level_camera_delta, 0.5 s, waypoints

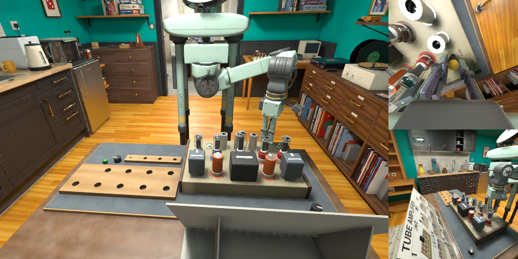R 266 389 651, 0 100 0, 56 0 83, 24. Base. Camera 514, -1 48 88, 100 2 0

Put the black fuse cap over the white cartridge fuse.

R500510500500500500476 B500500500
